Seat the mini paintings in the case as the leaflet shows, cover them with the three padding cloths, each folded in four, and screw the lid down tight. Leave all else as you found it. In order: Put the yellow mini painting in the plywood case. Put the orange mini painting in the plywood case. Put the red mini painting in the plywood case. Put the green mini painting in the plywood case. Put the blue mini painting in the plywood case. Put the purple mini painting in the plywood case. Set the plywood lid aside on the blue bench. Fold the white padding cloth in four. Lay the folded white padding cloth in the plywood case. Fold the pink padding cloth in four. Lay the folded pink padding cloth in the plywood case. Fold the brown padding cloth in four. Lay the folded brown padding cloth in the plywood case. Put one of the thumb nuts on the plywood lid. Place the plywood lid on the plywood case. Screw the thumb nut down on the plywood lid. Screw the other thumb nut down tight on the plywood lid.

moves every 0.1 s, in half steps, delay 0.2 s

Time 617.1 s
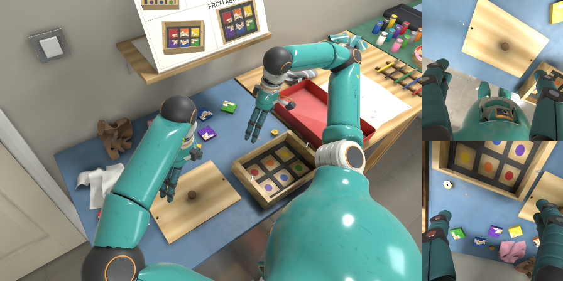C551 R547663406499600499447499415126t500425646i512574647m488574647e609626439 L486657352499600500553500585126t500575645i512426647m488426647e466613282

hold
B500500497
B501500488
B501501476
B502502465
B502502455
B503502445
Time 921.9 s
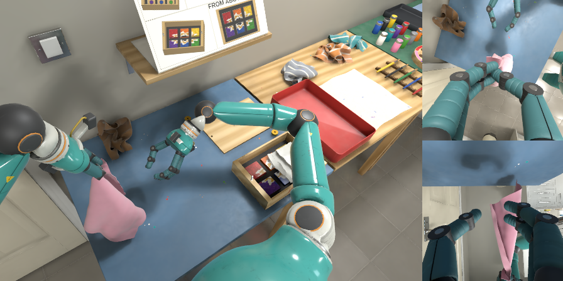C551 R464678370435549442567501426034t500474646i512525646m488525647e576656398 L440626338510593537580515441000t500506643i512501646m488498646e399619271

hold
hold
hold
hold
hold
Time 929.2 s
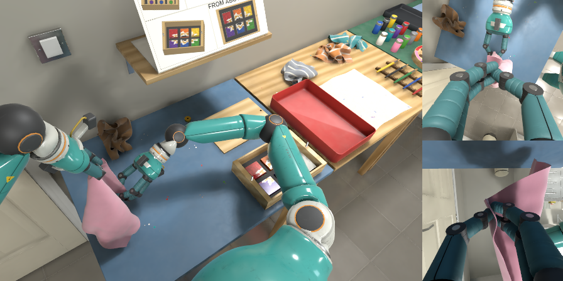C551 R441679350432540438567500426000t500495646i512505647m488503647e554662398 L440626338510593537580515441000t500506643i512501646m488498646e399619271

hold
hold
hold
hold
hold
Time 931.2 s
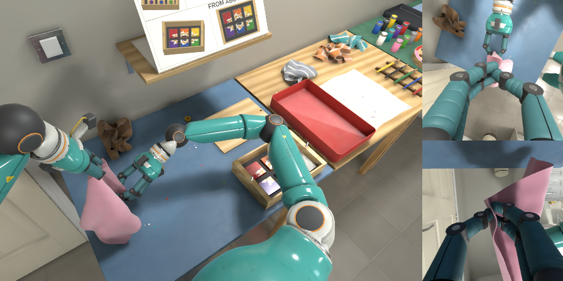C551 R441679350432539438567500426000t500495646i512505647m488503647e554662398 L440626338510593537580515441000t500506643i512501646m488498646e399619271

hold
hold
hold
R502500505503500497500 L499502502500498500500
R507498511506502496500 L499502504498494499500
R510498514506502494500 L498504506499490497500
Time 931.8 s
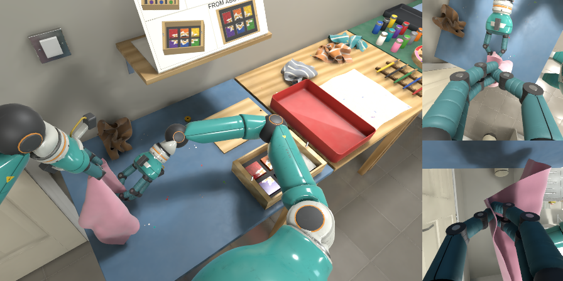C551 R441679350432539438567500426000t500495646i512505647m488503647e554662398 L440626338510593537580515441000t500506643i512501646m488498646e399619271

R512498515507502492500 L497504508499488497500
R513498517510502491500 L497506509499486497500
R514496520512502491500 L497506509499486497500
R517494523512504490500 L496506511497484497500
R520492526515504488500 L495506513497482497500
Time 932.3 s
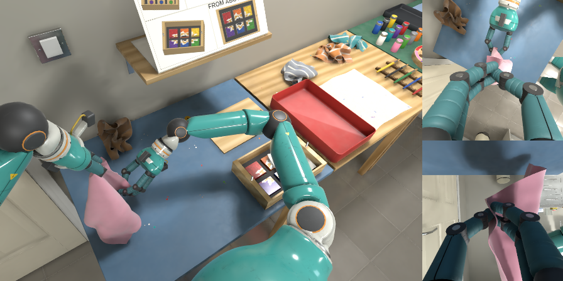C551 R444679354433548443566501424000t500495646i512505646m488502647e556657398 L439627340508593537585513449000t500506643i512501646m488498646e399619271

R524492528515504488500e518460498 L495506513499482497500
R525490530515504488500e516460497 L493508512499480497500
R527484531516504486500e515460495 L493508512497478497500
R528482534518506485500 L495508515497478497500
R530480534518506485500 L495510515499476497500
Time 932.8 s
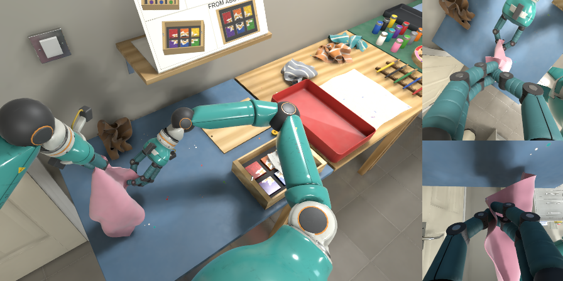C551 R450677362437561452563504422000t500496646i512505646m488502647e560647398 L437629343505593536593509464000t500506643i512501646m488498646e400619273

R530474534518506485500 L495510515499476497500
R530472534518506485500 L493510514499476497500e505492504
R532470535518506485500t500524485 L493510514499476497500
R531468532520506486500 L492508516499476496500
R528460529520506486500 L494510517499474496500t500484491
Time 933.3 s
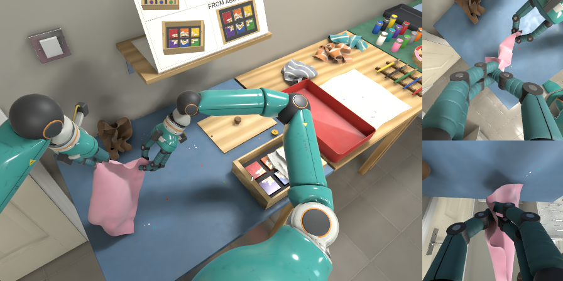C551 R459671371444576467559509420000t500496646i512505646m488501646e564637396 L435632347500594534599505486000t500505643i512501646m488498646e401618275

R526460529520506486500 L494510517501474496500
R525456526520506486500e497458484 L494510517501476498500m500508496
R522458523520506486500e495458483 L492510516499476497500
R518458521520506486500e491464484 L493508514499476496500i500511493
R515460518517506487500e488468485 L493510514501476496500t500488493i500508494m500506496
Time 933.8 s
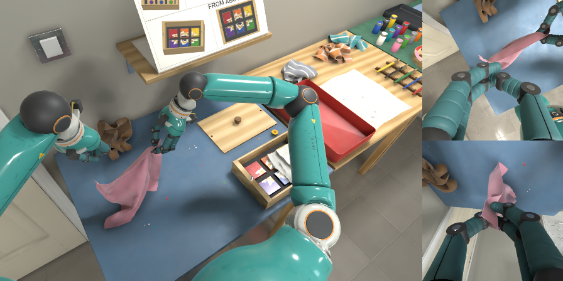C551 R467661380453587485556517419000t500496646i512505646m488502647e566627393 L433635352495594534599502510000t500500641i512505644m488506642e402618278

R511462517517506487500 L495510515501478498500t500489493
R508464513517506489500 L495508513501478498500t500487493i500509494m500507496
R506468513517506489500 L493508512501478498500t500492496i500506497m500503498
R504470512517506489500 L493508512503480499500t500499499i500501499m500499501
R503472510516506491500 L495508513503482499500t500505502i500496502m500494503
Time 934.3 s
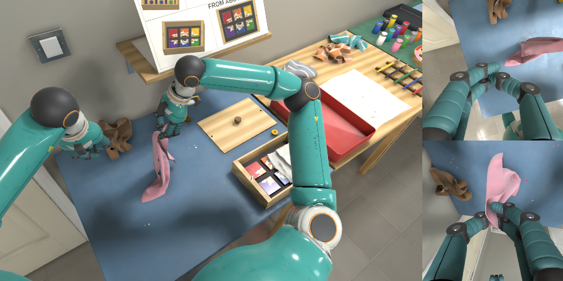C551 R471650385464593503554524419000t500496646i512505646m488502647e562618389 L432637356491594532595499532000t500500641i512503643m488505642e403618281

R501476509513504492500 L496508511501484498500t500508502i500494502m500492503
R500480506513504492500 L497506509501484498500m500492503
R500482506513504492500 L497506509501486498500t500507502i500495502
R501484504511504493500 L497504508503488499500t500508503m500492504
R499488504508504495500 L498504506503490499500t500508503i500495502
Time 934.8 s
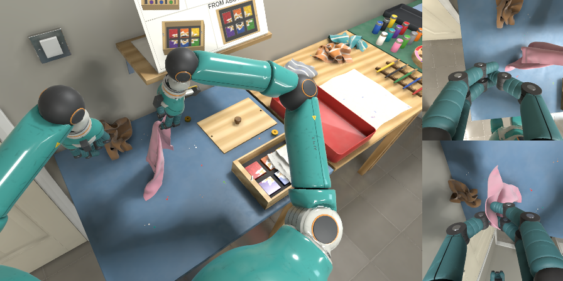C551 R472643389472594518553530421000t500496646i512505646m488501647e557613385 L430639359487594531588496548000t500501641i512501644m488503643e404618283

R499492504508502496500 L498504506501492498500
R499496502 Li500494503m500491504
Lt500509503
Lt500509502
Li500494502m500490504
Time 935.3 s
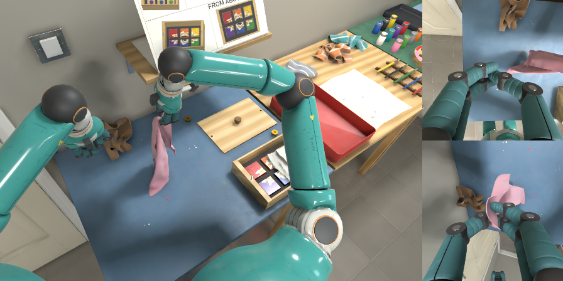C551 R472640390477594526552534422000t500496645i512505646m488501647e554610383 L429640361486594531583495555000t500502640i512501645m488503643e405618284

Li500493502
Lt500509503m500489505
Lm500489505
hold
Li500501500
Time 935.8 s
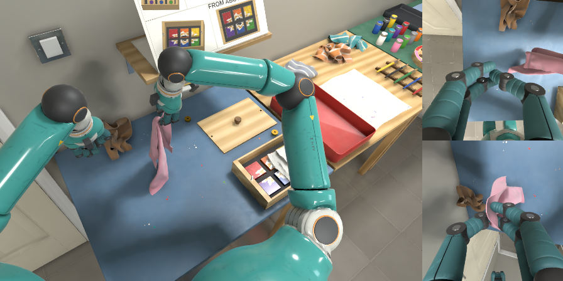C551 R472640390477594526552534422000t500496645i512505646m488501647e554610383 L429640361486594531583495555000t500504639i512495646m488504643e405618284

Lt500512504i500499501m500486506
Li500500501
Lt500512504
Lt500507502i500501500m500494502
Lt500504501m500499500
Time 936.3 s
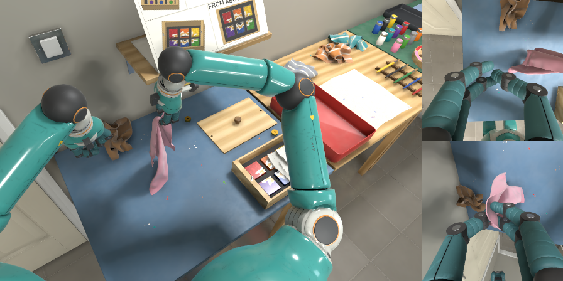C551 R472640390477594525552534422000t500496645i512505646m488501647e554610383 L429640360486594531583495555000t500511642i512493648m488497646e405618284

Li500501499m500501499
Lt500502500i500504498m500504498
Lt500492497i500511495m500511495
Lt500482492i500517491m500517491
Lt500481491i500516491m500517491
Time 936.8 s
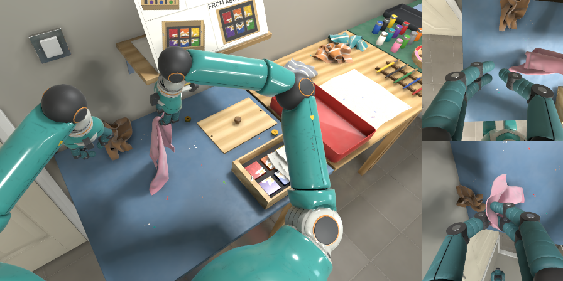C551 R472640390477594525552534422000t500496645i512505646m488501647e554610383 L429640360486594531583495555007t500518644i512495647m488493647e405618284

Li500510494m500511494
Lt500493497i500506497m500506498
Lt500500501i500501500m500500501
Lt500506502i500496502m500496502
Lt500508503i500494503m500494503
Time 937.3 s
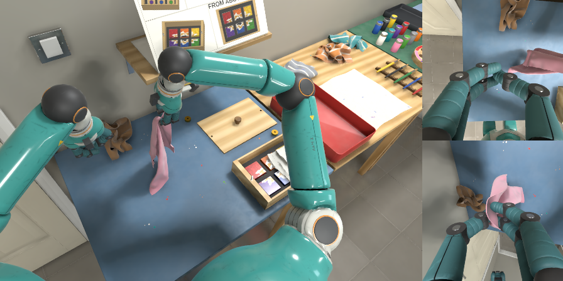C551 R472640390477594525552534422000t500496645i512505646m488501647e554610383 L429640360486594531583495555000t500509640i512504643m488504642e405618284

hold
Lt500501501i500499501m500499501
Lt500489496i500507496m500508496
Lt500480491i500514492m500515492
Lt500482491i500513492m500514492
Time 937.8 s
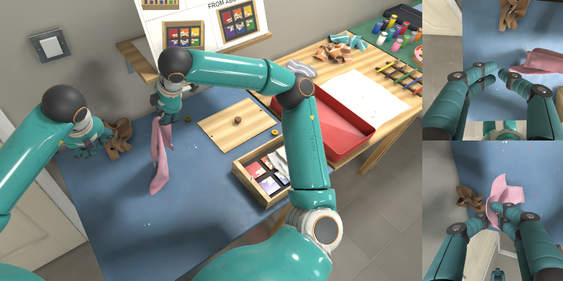C551 R472640390477594525552534422000t500496645i512505646m488501647e554610383 L429640360486594531583495555001t500517644i512499646m488498646e405618284

Lt500489495i500509495m500509495
Lt500496498i500504498m500504498
Lt500502501i500499501m500499501
Lt500508503i500494503m500494503
hold
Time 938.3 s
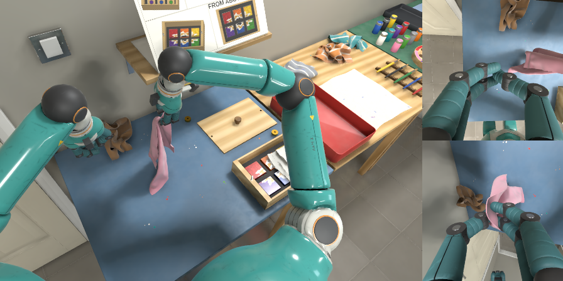C551 R472640390477594525552534422000t500496645i512505646m488501647e554610383 L429640360486594531583495555000t500509641i512503643m488503643e405618284

hold
Lt500495498i500504498m500503498
Lt500485494i500512494m500511494
Lt500480490i500515491m500515491
Lt500487494i500510494m500511494
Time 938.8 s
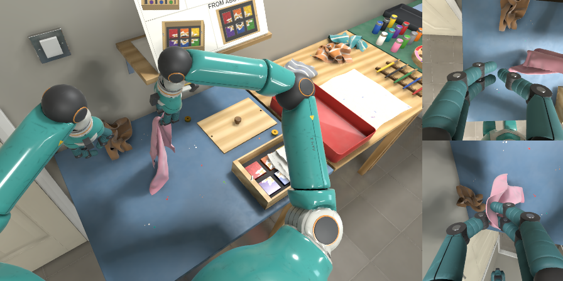C551 R472640390477594525552534422000t500496645i512505646m488501647e554610383 L429640360486594531583495555000t500515643i512499645m488499646e405618284

Lt500495498i500504498m500504498
Lt500502501i500499501m500499501
Lt500508503i500494503m500494503
hold
hold
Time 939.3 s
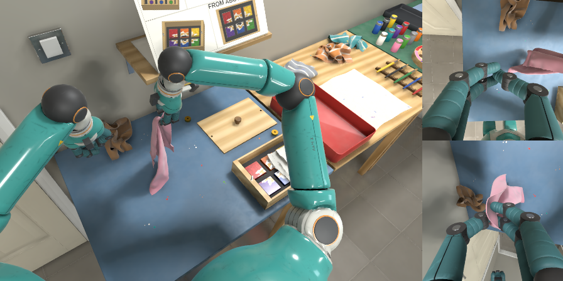C551 R472640390477594525552534422000t500496645i512505646m488501647e554610383 L429640360486594531583495555000t500510642i512503644m488502644e405618284

Lt500495498i500504498m500504498
Lt500484493i500512493m500512493
Lt500480490i500515491m500515491
Lt500487493i500510494m500510494
Lt500495498i500504498m500504498
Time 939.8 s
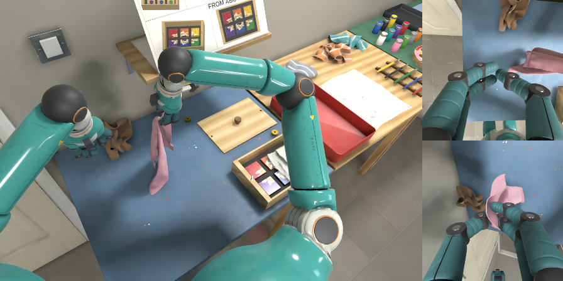C551 R472640390477594525552534422000t500496645i512505646m488501647e554610383 L429640360486594531583495555000t500511642i512502644m488502644e405618284

Lt500502501i500499501m500499501
Lt500508503i500495503m500495503
Li500495502m500495502
R503496499499502502500 L499502497501496496500t500507502i500493502m500493502
R503490499499506502500 L496504492503490491500t500508502i500486502m500486502
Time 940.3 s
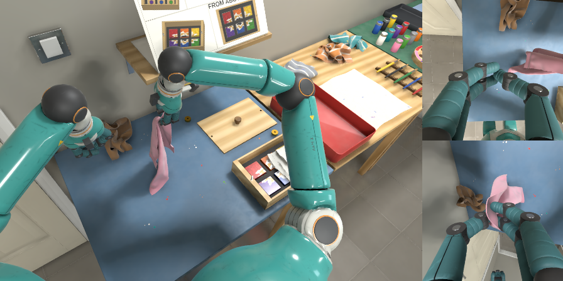C551 R472640390477594525552534422000t500496645i512505646m488501647e554610383 L429640360486594531583495555000t500511642i512501644m488501644e405618284

R505486498499510504500 L496508488505484485500t500511501i500480501m500480501
R506484496499512504500e509488493 L497512484507480481500t500510501i500480500m500480500
R508480495496514505500e510486491 L497514484506478477500t500506501i500486500m500486500
R510478495495514507500 L497514484505476474500
R510480497496516505500 L499514485505476474500
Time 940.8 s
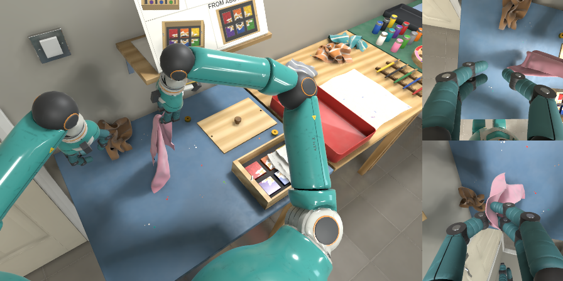C551 R473638389476594526546535418000t500496645i512505646m488501647e556609382 L429642358492594534576484563026t500525645i512482646m488482646e402620280

R510480495498518506500 L501516485505476474500e483514466
R510482495497518508500 L501518485503476474500e484512467
R510484495495518507500 L500518487501476473500e486514469
R510486495494518506500e504508506 L504518489501476473500
R510486495493520508500e504510508 L504520489501478473500
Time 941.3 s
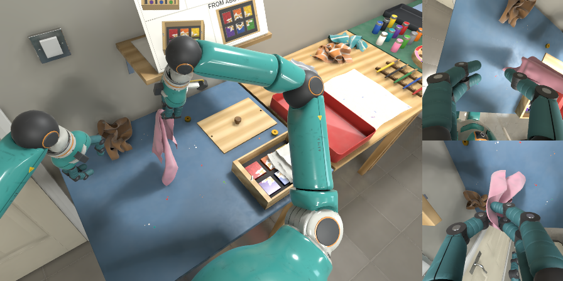C551 R476632388474593527531534411000t500496645i512505646m488501647e558606381 L429646354507592538553464577036t500527646i512475646m488475646e397624271

R510488495495520509500 L504520489499478472500
R513488494495520507500 L504520489498478471500
R513490494494522506500 L504520489497478473500
R510494495491522507500 L504522489497478473500
R510494495493522508500 L508522490498478471500
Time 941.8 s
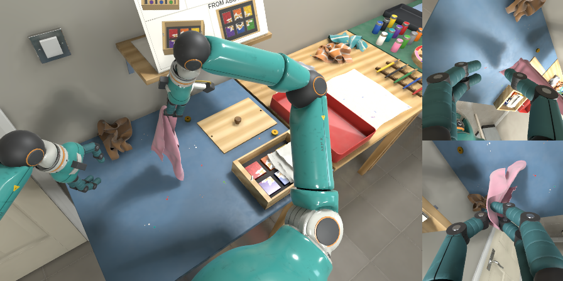C551 R479628386472592526511530405000t500496645i512505646m488501647e560607381 L431652351522588541523454586036t500527646i512475646m488474646e393629263

R513494494493524508500 L509522493496480471500
R513494492491524507500 L511522493494480470500
R513494494490524509500 L514524497494480470500
R513496494490526509500e511506504 L518526498493482472500
R513496492490528509500e509508505 L522526499491482471500
